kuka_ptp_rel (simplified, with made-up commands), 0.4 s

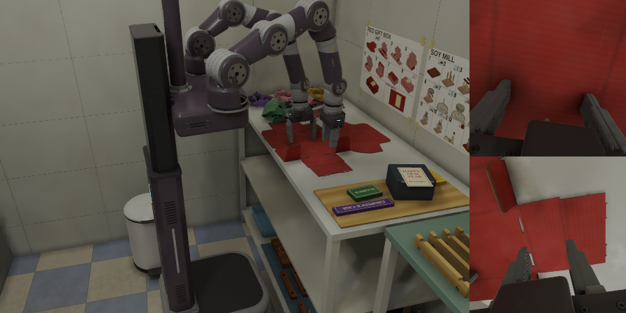R joints -13 64 -4 101 10 18 4, 471 -84 86, 2 6 -100, -1 -100 -6, 47. L joints -5 51 45 66 35 20 -118, 451 109 17, 0 -20 -98, -100 0 0, 94. Torso joints 830. Base. Camera -244 -1321 768, 24 85 -47, 96 -29 -3

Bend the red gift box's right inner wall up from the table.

R: PTP_REL {A1 10.46, A2 2.09, A3 5.40, A4 -0.08, A5 16.05, A6 -5.61, A7 -26.49}
R: GRIP(51.6)
L: PTP_REL {A1 0.03, A2 -0.03, A3 0.06, A4 -0.01, A5 0.06, A6 -0.01, A7 -0.10}
L: GRIP(94.0)
